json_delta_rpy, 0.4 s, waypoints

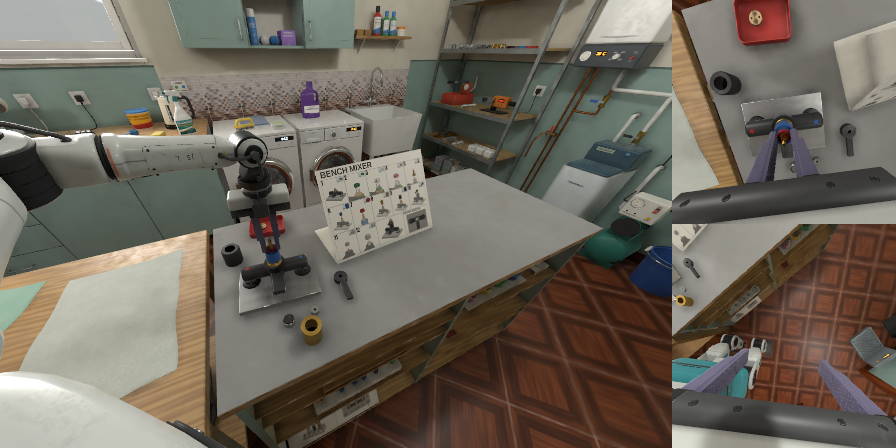R 290 -332 431, 0 0 -100, 0 -100 0, 128. L 488 360 140, 0 0 -100, 64 -76 -1, 24. Base. Head 22 38. Camera 150 33 554, 73 30 -61, 38 -93 0

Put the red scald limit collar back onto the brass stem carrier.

{"right": {"position": {"x": -0.1, "y": 0.0, "z": 0.0}}, "left": {"position": {"x": -0.1, "y": 0.0, "z": -1.1}, "grip": 0.30}, "base": {"forward": -0.1, "left": 0.0, "turn_left": 0.0}, "head": {"pan": -0.1, "tilt": 0.0}}
